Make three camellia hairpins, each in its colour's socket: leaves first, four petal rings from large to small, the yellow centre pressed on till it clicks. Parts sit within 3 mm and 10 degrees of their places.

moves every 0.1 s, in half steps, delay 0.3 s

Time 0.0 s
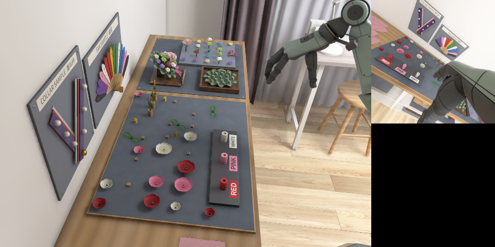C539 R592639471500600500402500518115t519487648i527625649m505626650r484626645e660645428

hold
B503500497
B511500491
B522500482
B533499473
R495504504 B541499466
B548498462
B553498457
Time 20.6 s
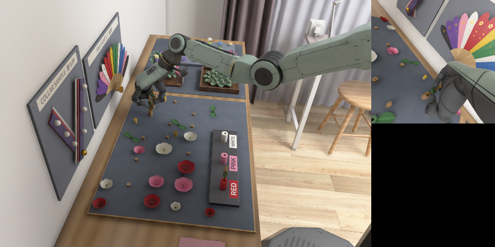C539 R474689503500600500404500474010t522535628i523577630m508552589r487548580e571627466

Rt500502500i501495500
Rt500498500i500499500
Rt500500499i500499499r500500499
Rt501503498i501497497m500500496r500500497
Rt501505498i501496497r500500496
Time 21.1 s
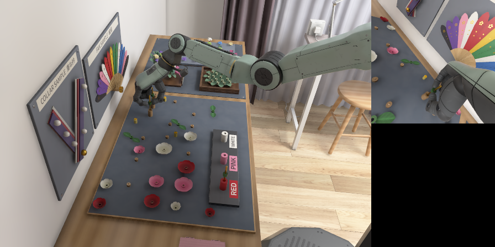C539 R474689503500600500404500474003t522539629i525570631m508552589r487548580e571627466

Rm500500496
Rt500505499i500495499m500500496r500500497
Rm500500496r500500497
Rm500500496r500500497
R500496500t501506498i501494498m500500496r500501497
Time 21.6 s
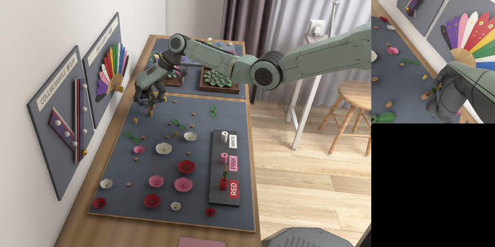C539 R474689503500600500404500474002t522540628i525569629m508552585r487548576e571627466

R500480500m500500496r500501497
R503462498
R515458486m500501498r500501497
R528462474500502500500
R536470465499504498500
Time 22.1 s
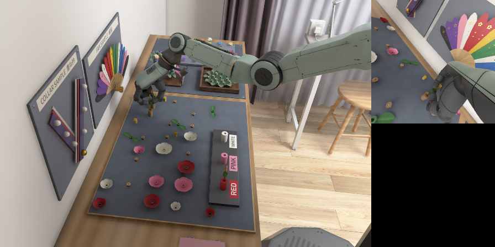C539 R474688503500600500404500474001t522540628i524568631m508553578r487549571e571627465

R544480456499504498500m500501499r500502499
R549490449499504498500
R556494444499506498500
R561494438499506498500
R567496433499506498500
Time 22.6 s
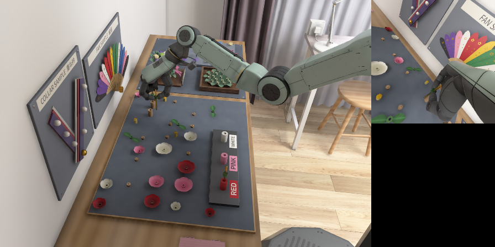C539 R481678495499600500403499476002t522540628i524568631m508554576r487551568e579638459

R570496431499506498500
R572496429499506498500
R570496431499506498500
R569498429499506498500
R571498428498504497500
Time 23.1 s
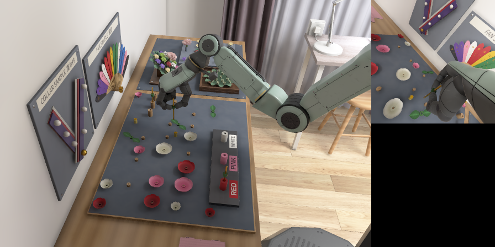C539 R499676478499600500402499482002t522540628i524568631m508554576r487552568e594654446

R572496429498506497500
R570496431499506498500
R569496432499506498500
R565496434499506498500
R559498442499504498500
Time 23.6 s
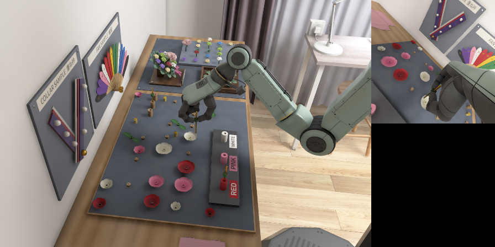C539 R518675459499600500401499488002t522540628i524568631m508554576r487552568e612664432

R549498452499504498500
R534498466
R521500478
R510500487499500498500
hold
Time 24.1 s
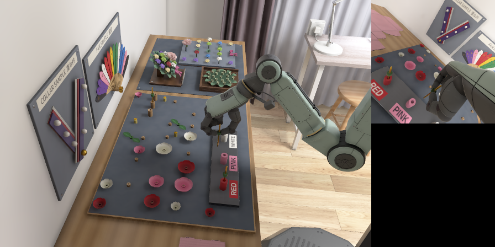C539 R535674442499600501400499494002t522540628i524568631m508554576r487552568e629668421

R500500500499500498500
hold
hold
hold
R509504498498500504500
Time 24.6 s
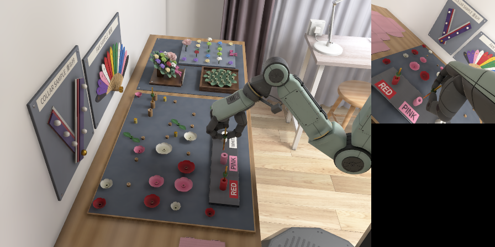C539 R538674439500600500400500494002t522540628i524568631m508554576r487552568e632668420

R516510495496500505500
R514514495498500504500
R505514496t502506498
R497514500
R495512504
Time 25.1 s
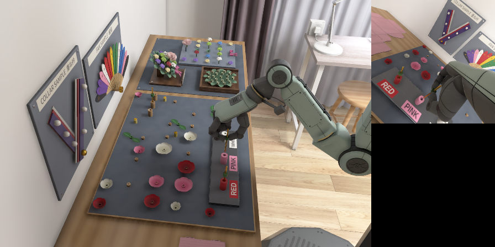C539 R540675438497600498400497494002t522540628i524568631m508554576r487552568e635668418

R497512502
R498510501
R500514500
R502520499
R502522499
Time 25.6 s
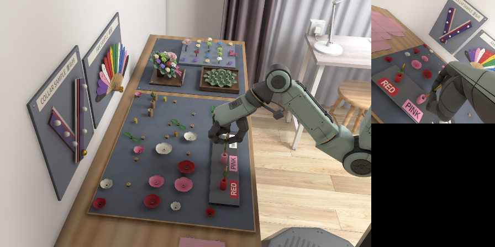C539 R540679439497600498400497494002t522540628i524568631m508554576r487552568e638668417

R500520500
R500520500
R500520500
R502512499
R500504500
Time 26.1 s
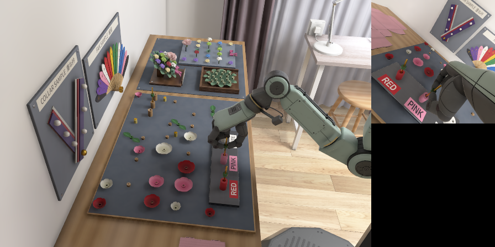C539 R540684439497600498400497494002t522540628i524568631m508554576r487552568e640668416

hold
hold
Rt501504499i501496498
Rt500502499i500499499
Rt500499500i500501500
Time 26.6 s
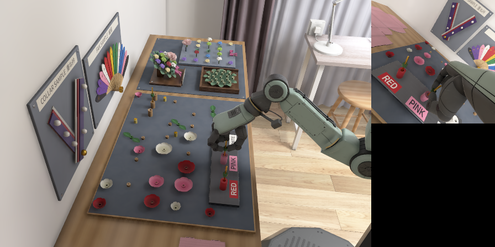C539 R540686438497600498400497494002t522540628i524568631m508554576r487552568e642668415

hold
Rt500499500
Rt500499500i500501500
Rt500497500i499503500
Rt501493500i499509499m500499504r500498503
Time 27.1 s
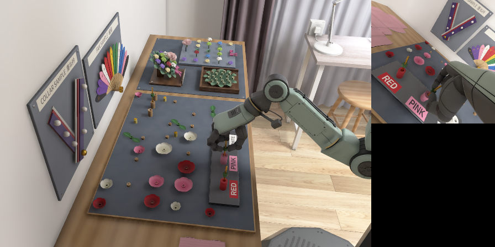C539 R540686439497600498400497494004t522538629i524570631m508554576r487552568e642668415

Rt500494500m500498508r500499506
Rt500498500m500498509r500499506
R500496500t500502500i500501500m500499508r500499507
R500476500m500500506r500498505
R496458505r500498505
R474458532500504500500
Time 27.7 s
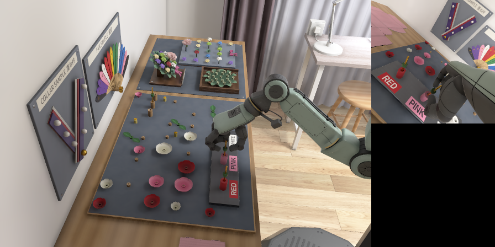C539 R540686439497600498400497494014t522532629i523578630m508552583r487551573e642668415

R452470562499510498500
R439480578499512498500
R435488583502512499500
R437492582502510499500
R437494582502510499500
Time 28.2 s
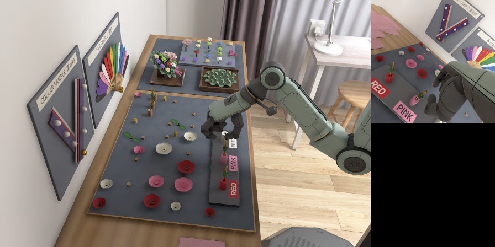C539 R534678445497600498400497498012t522534629i523578630m508552589r487548580e631668420

R435494583503512500500
R435496583503512500500
R435496583501512502500
R437494582501512502500
R437494582503512500500
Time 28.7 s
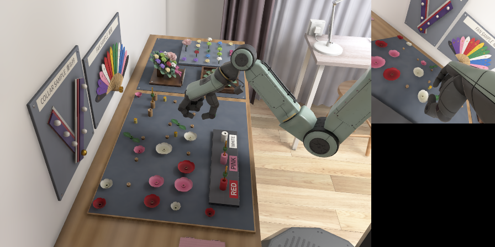C539 R516675468499600498400499508012t522534629i523578630m508552589r487548580e611663434

R435496583503512500500
R434496581503512500500
R434496581503512500500
R437500582503512500500
R440504577503510500500
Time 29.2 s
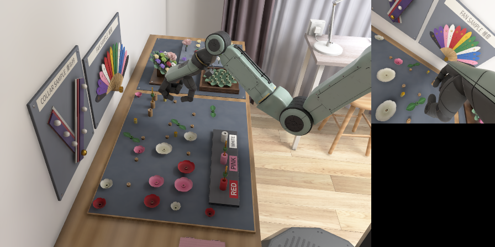C539 R499674492500600499402500519012t522534629i523578630m508552589r487548580e594653447

R449508565501508502500
R459512552502508503500
R474516532504506502500
R487518515
R495512504501502502500
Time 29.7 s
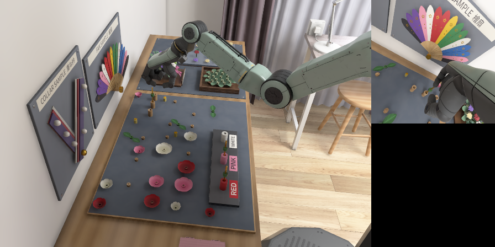C539 R482674513501600499404501529012t522534629i523578630m508552589r487548580e579638460

hold
hold
hold
hold
R489514499
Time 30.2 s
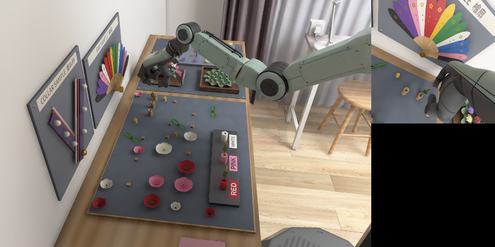C539 R478677518500600499405501532012t522534629i523578630m508552589r487548580e577634463

R482530496
R486542495
R495546496
R499538498
R500526500
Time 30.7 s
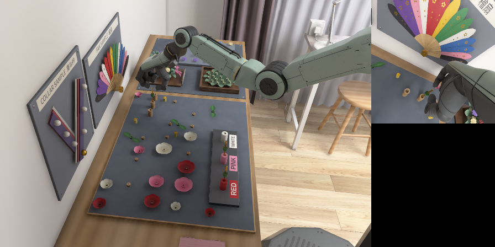C539 R476682517500600500405501532012t522534629i523578630m508552589r487548580e576633462

R500514500
hold
hold
hold
Rt500503500i500497500
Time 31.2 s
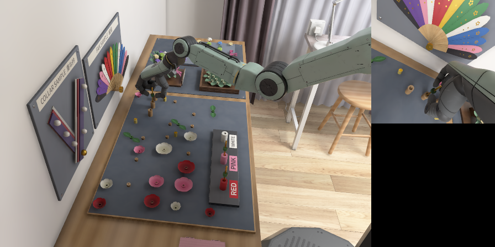C539 R476690517500600500405500532012t522534629i523578630m508552589r487548580e576634462

Rt500504500i501495500
Rt500504500
Ri501495500
Rt500502500i500495500
Ri500495500
Rt499502500i500495500
Rt500499499i500499499
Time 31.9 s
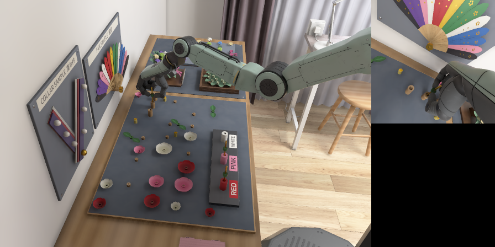C539 R476689517500600500405500532005t523538629i524573631m508552589r487548580e576634462

Rt500502498i500498498m500500498r500500498
Rt501505497i501496497m500500496r500500496
hold
Rt501505498i501495498m500500496r500500496
Rt501505499m500500496r500500497
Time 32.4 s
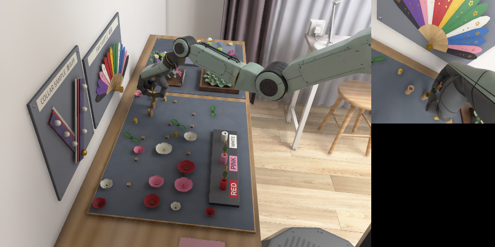C539 R476689517500600500405500532003t522538628i524569630m508552589r487548579e576634462

Rm500500496r500500497
Rm500500496r500501497
R500488500i501495498m500500496r500501497
R500468500
R512456493m500501497r500501497
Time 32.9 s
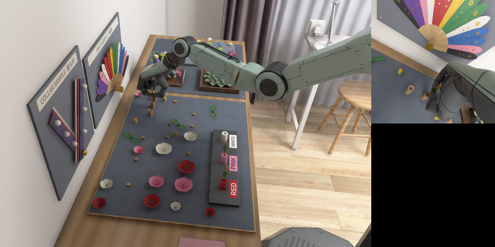C539 R476689517500600500405500532001t522540628i525568630m508552582r487548573e576634462

R531456478
R546462464
R559474455t501506498m500501499r500502499
R568488447
R576494444499498498500
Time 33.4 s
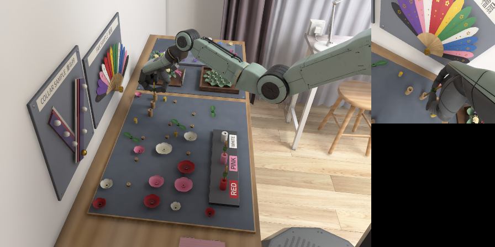C539 R479681515500600500405500532002t522540628i525568630m508553577r487550569e578637460

R579494442
R582494439
R581496438
R581496438
R581496438
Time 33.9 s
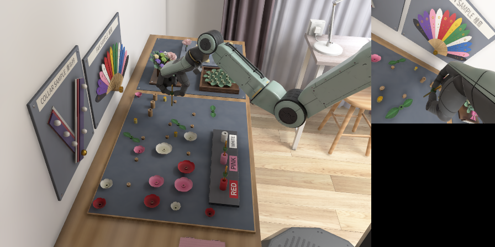C539 R495677503499600501405499531002t523540628i525568630m508554576r487552568e593652449

R582496439499498498500
R582496439
R580496440
R574496442
R563496451498498497500
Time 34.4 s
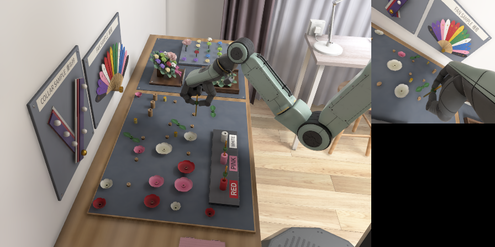C539 R520675484499600501405499531002t523540628i525568630m508554576r487552568e611663436

R552498462
R534498476
R519500485
R509500493
R503500498
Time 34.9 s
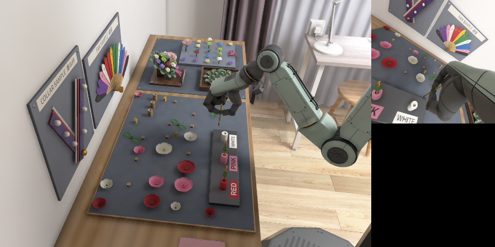C539 R539674470499600501405499530002t523540628i525568630m508554576r487552568e626667425

hold
hold
hold
R505504491
R512508486501500502500
R510512490
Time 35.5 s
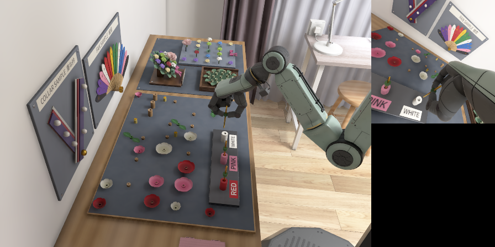C539 R542674468500600500405500530002t523540628i525568630m508554576r487552568e628668424

R504516495
R498514501
R498512504
R498512504
R498512501
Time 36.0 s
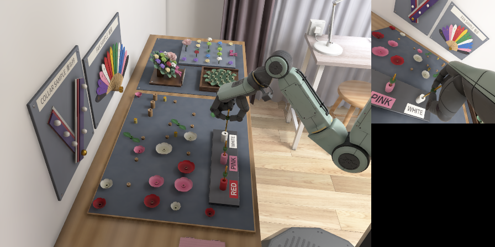C539 R544676466499600501405499530002t523540628i525568630m508554576r487552568e632668421

R500514500
R502518499
R502522499
R500522500
R500520500
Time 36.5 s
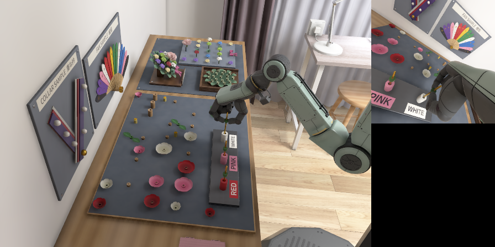C539 R543680466500600500405499530002t523540628i525568630m508554576r487552568e634668420

R500518500
R502512499
R500504500
hold
hold
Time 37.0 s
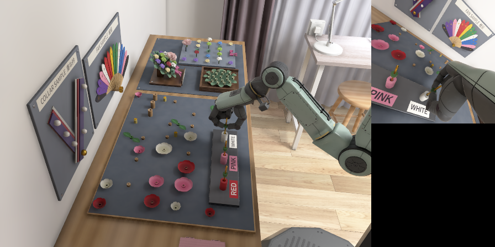C539 R543686466500600500405500530002t523540628i525568630m508554576r487552568e636668418

Rt501504498i500496498
Rt500501499i500499499
Rt500499500i500501500
hold
Rt500499500i500501500
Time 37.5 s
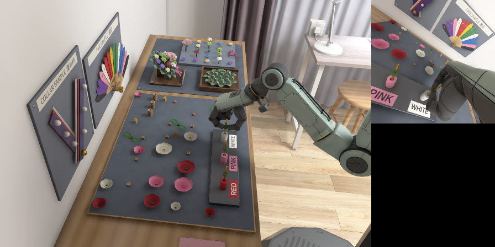C539 R543686466500600501405499530002t523540628i524568630m508554576r487552568e637668418

Rt500499500
Rt500497500i500503500
Rt500493500i499508500m500499504r500499503
Rt500491500i499511500m500498508r500499506
Rt500491502i498511500m500498509r500499506
Rt500496500m500500507r500499506
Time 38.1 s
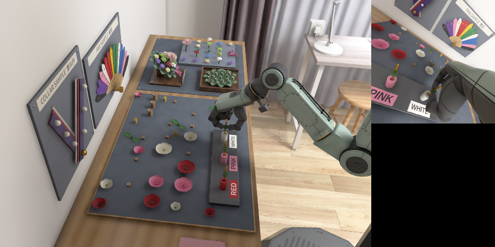C539 R543686466500600501405499530006t522537628i525571630m508554576r487552568e637668418

Rt500499500m500500505r500498505
R500496500t500501499m500500504r500498505
R500480500
R497460500
R485442509500494500500
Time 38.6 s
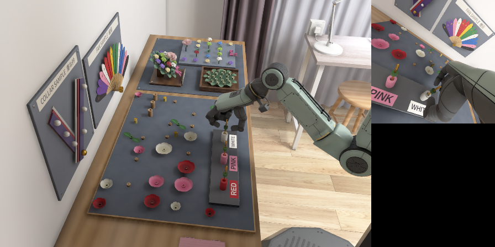C539 R543686466500600501405499530021t522528629i522584631m508552587r487550577e637668418

R466434521500488500500
R441452535497486500500
R424478546497486500500
R420496550497486500500
R420506550498486501500
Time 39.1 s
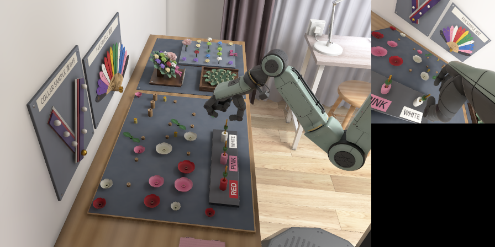C539 R540674468499600501403499526021t522528628i522584631m508552589r487548580e627668425

R420514550500486503500
R420522550500486503500
R423536547497488502500
R429546545497488502500
R443558537500488503500
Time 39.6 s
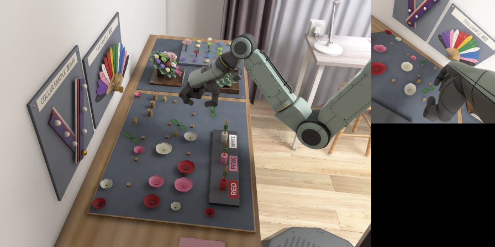C539 R518673481500600498401500512021t522528628i522584631m508552589r487548580e607661440

R455566527501488504500
R472564516501490504500
R488554507500492503500
R497538502
R500524500501498502500
